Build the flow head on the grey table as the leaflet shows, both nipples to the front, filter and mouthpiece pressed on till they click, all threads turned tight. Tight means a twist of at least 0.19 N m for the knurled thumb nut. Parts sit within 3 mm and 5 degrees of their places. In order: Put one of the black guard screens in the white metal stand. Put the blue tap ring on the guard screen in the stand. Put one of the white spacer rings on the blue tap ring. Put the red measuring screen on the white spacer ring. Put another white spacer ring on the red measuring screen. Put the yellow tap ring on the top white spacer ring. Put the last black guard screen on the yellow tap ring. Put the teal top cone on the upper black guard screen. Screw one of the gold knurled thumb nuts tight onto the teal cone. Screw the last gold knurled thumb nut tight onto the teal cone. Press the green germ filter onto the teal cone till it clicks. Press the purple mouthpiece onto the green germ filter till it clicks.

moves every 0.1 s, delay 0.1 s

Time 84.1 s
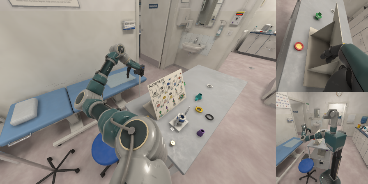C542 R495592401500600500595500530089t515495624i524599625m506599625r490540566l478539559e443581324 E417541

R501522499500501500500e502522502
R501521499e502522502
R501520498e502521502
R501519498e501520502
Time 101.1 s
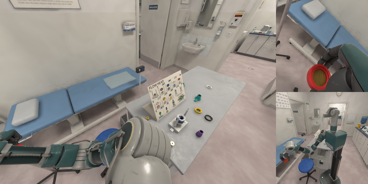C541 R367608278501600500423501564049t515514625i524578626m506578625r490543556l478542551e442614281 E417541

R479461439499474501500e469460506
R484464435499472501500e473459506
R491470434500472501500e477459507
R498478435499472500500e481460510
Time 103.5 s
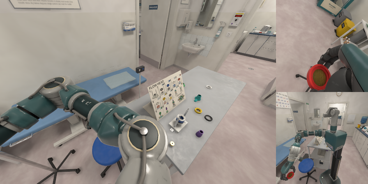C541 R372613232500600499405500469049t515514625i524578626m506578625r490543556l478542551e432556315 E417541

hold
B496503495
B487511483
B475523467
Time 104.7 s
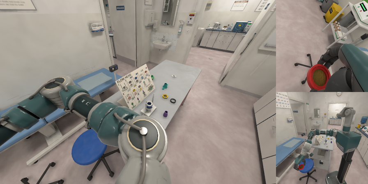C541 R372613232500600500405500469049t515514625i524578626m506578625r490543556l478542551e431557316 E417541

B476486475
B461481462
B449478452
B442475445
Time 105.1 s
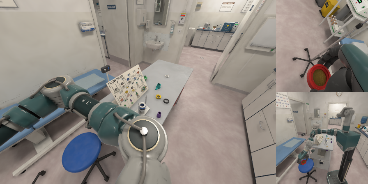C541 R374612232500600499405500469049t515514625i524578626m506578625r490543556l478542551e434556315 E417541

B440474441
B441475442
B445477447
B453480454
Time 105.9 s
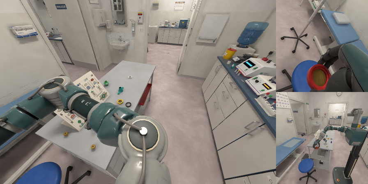C542 R371612231500600499405499469049t515514625i524578626m506578625r490543556l478542551e430557313 E417541

B499494501
B497487500
B494480499
B491474498
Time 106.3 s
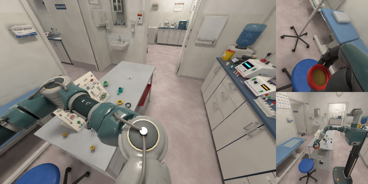C541 R373613232500600500405500469049t515514625i524578626m506578625r490543556l478542551e433557316 E417541

R503498501500500500500 B488468497
B487463497
B486458497
B485455498
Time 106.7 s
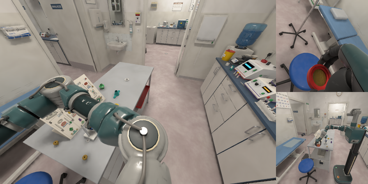C541 R372612232500600500405500469049t515514625i524578626m506578625r490543556l478542551e432556315 E417541

B483451497
B482448497
B482445496
B481443496
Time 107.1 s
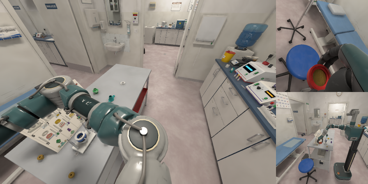C541 R372612232500600500405500469049t515514625i524578626m506578625r490543556l478542551e432556315 E417541

B480442496
B480441497
B480441497
B481441496
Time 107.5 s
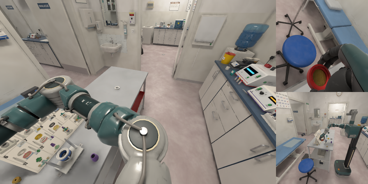C541 R372612232500600499405500469049t515514625i524578626m506578625r490543556l478542551e432556314 E417541

R501500499 B481442496
B482444496
B482447497
B483451497
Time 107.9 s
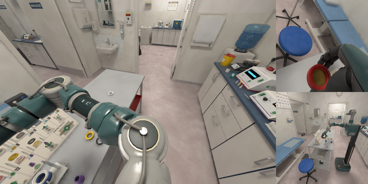C541 R372613232500600499405500469049t515514625i524578626m506578625r490543556l478542551e432556314 E417541

B484454497
B486458497
B488463498
B489469498
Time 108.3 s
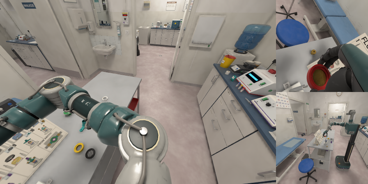C541 R372612231500600499405500469049t515514625i524578626m506578625r490543556l478542551e432556314 E417541

B491474498
B493479499
B495485500
B497491500
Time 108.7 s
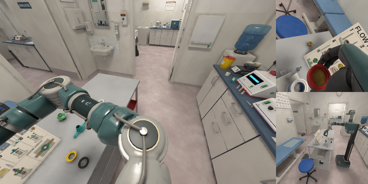C541 R372612231500600499405500469049t515514625i524578626m506578625r490543556l478542551e432556313 E417541

hold
hold
hold
hold
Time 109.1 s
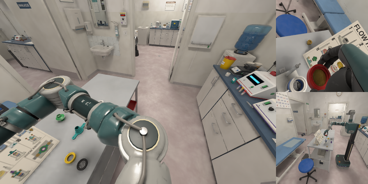C541 R372613231500600500405500469049t515514625i524578626m506578625r490543556l478542551e432556314 E417541

hold
hold
hold
hold
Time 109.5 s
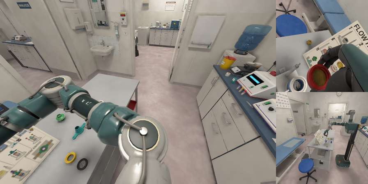C541 R372613232500600500405500469049t515514625i524578626m506578625r490543556l478542551e432556314 E417541

hold
E512502
E535505
E568509
E601514
E629518
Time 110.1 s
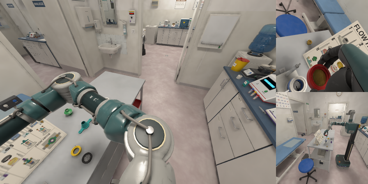C543 R374612252500600499401500485049t515514625i524578626m506578625r490543556l478542551e446556325 E426543

E648521
E657522
E654522
E639520
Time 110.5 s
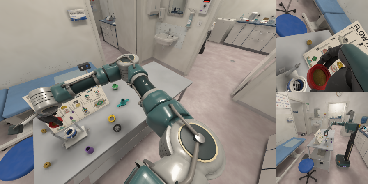C548 R410610321500600500410500544049t515514625i524578626m506578625r490543556l478542551e510554340 E461547

E614516
E581511
hold
hold
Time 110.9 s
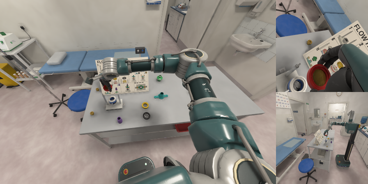C551 R461609354500600500440500580049t515514625i524578626m506578625r490543556l478542551e559553325 E488551

hold
hold
hold
hold
hold
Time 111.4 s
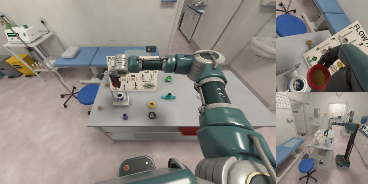C552 R466609355500600500443500582049t515514625i524578626m506578625r490543556l478542551e563553322 E490552

R499509499
R499519499
R499527498
R499528499
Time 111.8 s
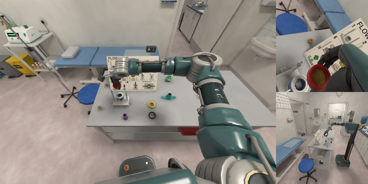C552 R466616355500600500443500582049t515514625i524578626m506578625r490543556l478542551e562557322 E490552

R499529498
R499528499e498515499
R499524498e496510500
R499519499e497508500
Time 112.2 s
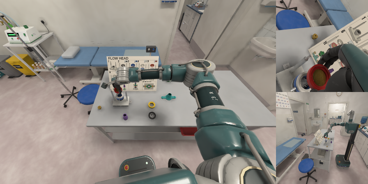C552 R466627355500600500443500582049t515514625i524578626m506578625r490543556l478542551e561563322 E490552

R499512499
R499507499
hold
hold
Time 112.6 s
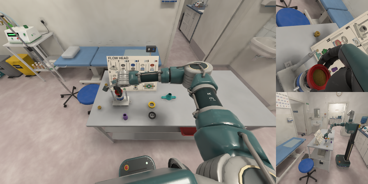C552 R466631355500600500443500582049t515514625i524578626m506578625r490543556l478542551e561564322 E490552

hold
R499503498
R500506498
R500510499
R500510500
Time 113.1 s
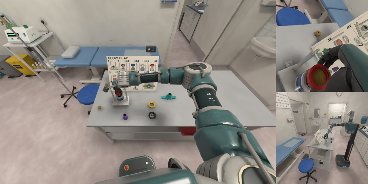C552 R466632355500600500443500582049t515514625i524578626m506578625r490543556l478542551e561566322 E490552

R499511499
R499510498
R499508498
R499507499
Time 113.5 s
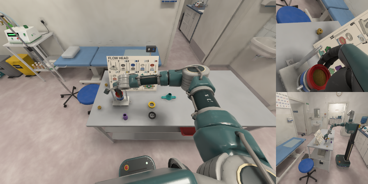C552 R466637355500600500443500582049t515514625i524578626m506578625r490543556l478542551e560568321 E490552

R499505499
R500504499
hold
hold
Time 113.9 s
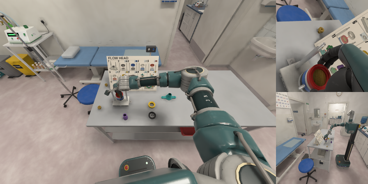C552 R466639355500600500443500582049t515514625i524577625m506578625r490543556l478542551e560569321 E490552

hold
Rt501506500i500496500m500498500
R499500499t500501500i500500501m500499500
Rt500499500i500501500m500501500
R499499498t500499500i500502500m500502500
Rt500498500i500502499m500503500
R499499499t500497500i500503500m500503500
Rt500496500i500506500m500505500r500499504l500499503
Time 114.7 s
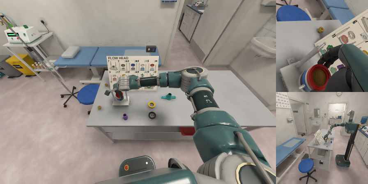C552 R466639355500600500443500582054t515511625i524580626m506581625r490543556l478542551e560569321 E490552

hold
R499497499t500499500r500498507l501498506
R499484498t500494500i500506500m500507500l500499503
R502470499t500489500i500511500m500512500r500500503l500500503e504481502
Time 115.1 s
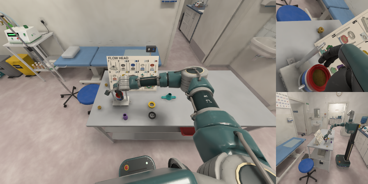C552 R466638355500600500443500582062t515508625i524585626m506585625r490541562l478540555e560568321 E490552

R512460499500501500500t500488500i500512500m500513500r500500502l500500502
R525460500500502500500m500508500r500500502
R543475502500504500500
R557493503500506500500r500500502l500500501e547492482
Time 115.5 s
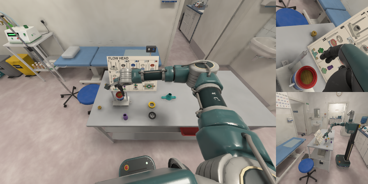C552 R473623356499600500445499583088t515495625i524598626m506599626r490541565l478540558e571560319 E490552

R565506503499506500500r500499501
R565509504500506500500
R564510504500506499500l501499501
R564510503500506499500e543499467
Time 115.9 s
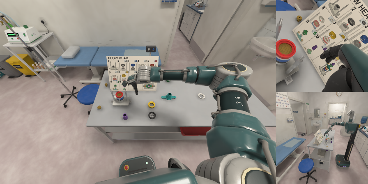C552 R499625358499600500452499588088t515495625i524599626m506599626r490540566l478540559e591560308 E490552

R564509503500506499500e542496464
R565509504500506500500e536496464
R565510503499506500500
R565510503500506500500
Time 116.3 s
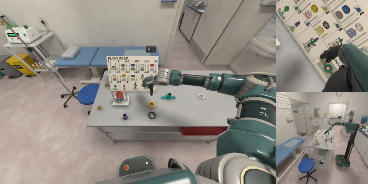C552 R526629359499600500460500592088t515495625i524599626m506599626r490540566l479539559e607559293 E490552

R565509504500506499500
R565508504500506499500
R564508504500506500500
R564509504500506500500
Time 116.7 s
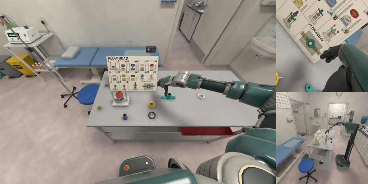C552 R554633361500600500468500595088t515495625i524599626m506599626r490540566l479539559e616558278 E490552

R565509504500506500500
R565509504500506500500
R565509503501506499500
R564509503500506499500
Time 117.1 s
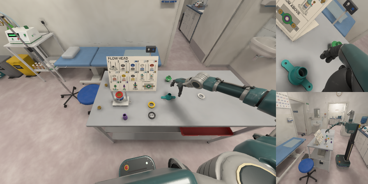C552 R581637363499600500476500597088t515495625i524599626m506599626r490540566l479539559e620558269 E490552

R564508504500506500500
R564509504500506500500
R565509503501507499500
R565509503501506499500
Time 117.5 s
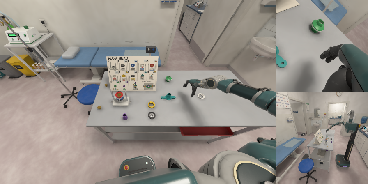C552 R608641365499600499485500599088t515495625i524599626m506599626r490540566l479539559e620558267 E490552

R563509504500506499500e496505514
R558511504500505500500
R542512503501504500500
R525516499
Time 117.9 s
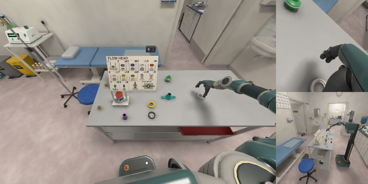C552 R634645367499600500493500600088t515495625i524599626m506599626r490540566l479539559e618560272 E490552

R510512499501501499500
R503506499500501499500
R500501499
hold
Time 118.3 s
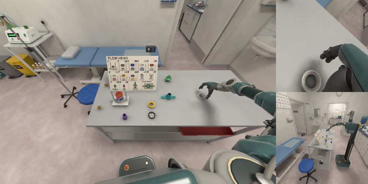C552 R639650367500600500494500600088t515495625i524599626m506599626r490540566l479539559e617563275 E490552

hold
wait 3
R497498499
hold
hold
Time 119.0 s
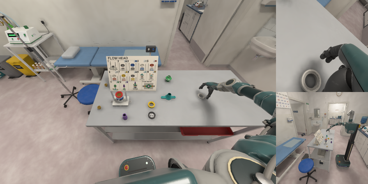C552 R638650367500600500494500600088t515495625i524599626m506599626r490540566l479539559e617563275 E490552

R498498498
hold
R499499498t500501500i500499500m500498500
R500504499t500507500i500493500m500492500
R500511500t500502500i499500500m500499500
R500516500t500505501i499499500m500498500r500501499l500500499
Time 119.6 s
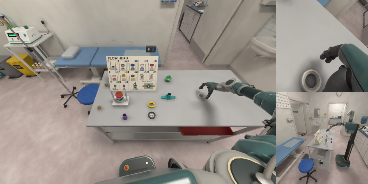C552 R639652367500600500495500600080t515499625i524594626m506594626r490540566l479539559e616564276 E490552

R501517500t500501500i500498500m500497500r500501500l500500501
R500516499i500497500l500500501
R499515499t500500499i500497500m500495500r500500501
R499511499t500501499i500497499
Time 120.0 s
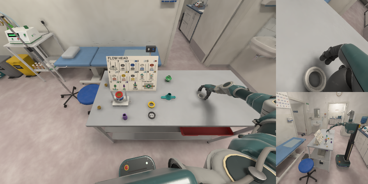C552 R639659367500600500494500600076t515501625i524593626m506591626r490541566l479539560e614569279 E490552

R499506499t500502500
Rt500504500i500497500l500500499
Rt500505500i500499500m500497499r500500499
Rt500501500i500499500m500499500r500499500
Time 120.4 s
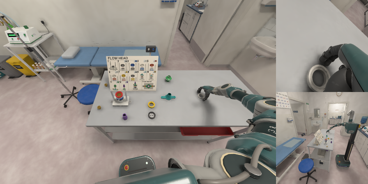C552 R639662368500600500494500600071t515503625i523590625m506589626r490540566l479539560e613571280 E490552

Rt500501500i500498500m500499500
Rt500502500i500497500m500497500
R498499498t500508500i500492500m500491500
Rt500511500i500488500m500488500r500501500
R499499498t500511500i500488500m500489500
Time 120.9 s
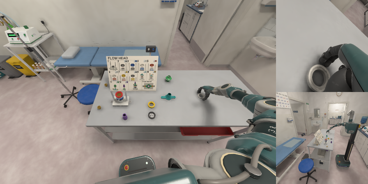C552 R639662367500600500494500600058t515509625i523583625m506582625r490540566l479539559e613571280 E490552

Rt500509500i500495500m500495500
Rt500499500i500501500m500499500
Rt500504499i500499500m500498499r500500499
R498496499t500509499i500496500m500495499r500500497l501500497
R497484499t500512498i500494499m500494498
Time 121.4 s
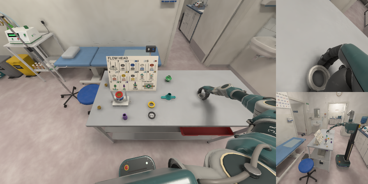C552 R640662367500600500494500600051t515512625i524577626m506578626r490540566l479539559e613571280 E490552

R493469498t500511499r500500497
R480459496500499500500t501513499i499493499m500492499r500500497l501500497
R465458495500497500500
R449467495500496500500r500500497
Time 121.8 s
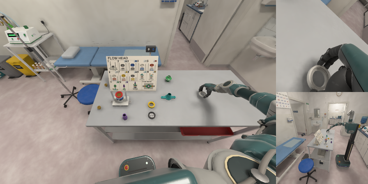C552 R634650367500600500494500600049t515513624i524576625m506578625r491540562l479539555e618561272 E490552

R439477495500495500500m500493498r499500497l500500498
R433484494500495500500
R433485494500495500500r500501497l500501498
R433485493499495500500
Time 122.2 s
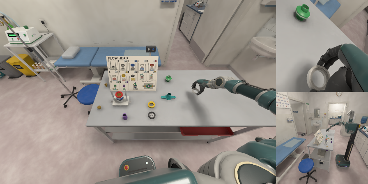C552 R610641366500600500487500599049t516512625i524576625m506577625r490540559l479539553e620557267 E490552

R434484494500495501500
R434485494500495501500r499501499l500501499
R434486493500495500500
R433486493500495500500
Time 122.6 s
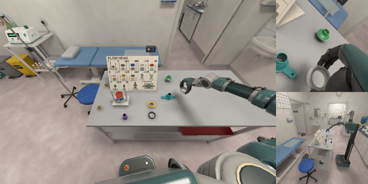C552 R584635364500600500480500598049t516512625i524576625m506577625r490541557l479541551e619557270 E490552

R433485494500495500500r500501499l500501500
R434485494499495500500
R435485494499495500500e486499529
R435486494500495501500
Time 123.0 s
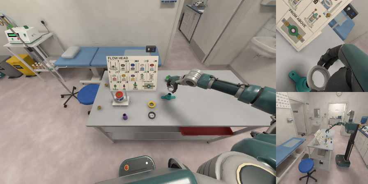C552 R557629362500600500473500596049t516512625i524576625m506577625r490542556l478542551e615558280 E490552

R434485494500495501500
R434486493500495500500
R434485494500495500500
R434485494500495500500e468500537
